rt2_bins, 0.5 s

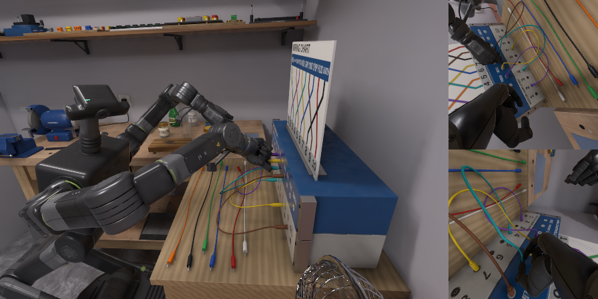R 696 -19 143, 79 -8 -60, -2 99 -16, 2, tips 18 34 107, 18 56 109, 7 46 62, -11 43 55, -22 42 51. L 542 229 195, 56 61 -56, -55 78 30, 12, tips 17 -28 106, 17 -66 108, 7 -44 74, -10 -40 66, -21 -39 60. Base. Camera 612 -694 513, -9 91 -41, 100 8 -4

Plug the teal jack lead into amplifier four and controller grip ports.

0 131 128 128 128 128 128 255 128 128 128 128 128 128 128 128 128 128 128 128 128 128 128 128 128 128 128 128 128 223 128 128 128 128 128 128 128 128 128 128 128 128 128 128 128 128 128 128
